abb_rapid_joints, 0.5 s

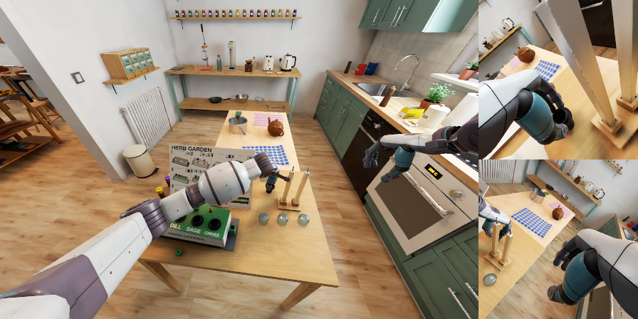R joints 109 85 -90 122 74 -60 31, 596 -404 343, 0 0 -100, 98 18 0, 45, tips 21 25 153, 34 90 155, 9 91 155. L joints 62 19 -62 93 25 -73 43, 731 -85 72, 0 1 -100, -95 32 0, 35, tips 21 -30 153, 34 -84 154, 9 -85 154. Torso joints 529. Base. Camera 162 10 713, 75 9 -65, 12 -99 0
T_ROB_R: MoveAbsJ [109.0,84.9,-90.3,122.1,73.8,-59.8,31.2], vmax, fine, tool0;
T_ROB_R: g_MoveTo 45.4;
T_ROB_R: Set_thumb [21.4,24.8,153.4];
T_ROB_R: Set_index [33.6,90.3,154.9];
T_ROB_R: Set_middle [9.3,90.7,154.9];
T_ROB_L: MoveAbsJ [62.2,18.8,-61.6,93.2,24.5,-73.1,42.7], vmax, fine, tool0;
T_ROB_L: g_MoveTo 34.6;
T_ROB_L: Set_thumb [21.5,-29.6,152.9];
T_ROB_L: Set_index [33.8,-83.8,154.1];
T_ROB_L: Set_middle [8.7,-85.4,154.4];
Set_torso [528.6];
Set_base [0.0,0.0,0.0];

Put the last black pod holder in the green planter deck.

T_ROB_R: MoveAbsJ [108.9,84.8,-90.5,122.1,73.7,-59.7,31.3], vmax, fine, tool0;
T_ROB_R: Set_thumb [21.3,24.9,153.4];
T_ROB_R: Set_index [34.0,90.9,154.9];
T_ROB_R: Set_middle [9.3,90.6,154.9];
T_ROB_L: MoveAbsJ [63.3,23.6,-60.1,106.5,27.5,-82.5,45.8], vmax, fine, tool0;
T_ROB_L: g_MoveTo 18.9;
T_ROB_L: Set_thumb [21.5,-36.7,151.9];
T_ROB_L: Set_index [32.8,-80.6,154.1];
T_ROB_L: Set_middle [8.7,-80.4,153.4];
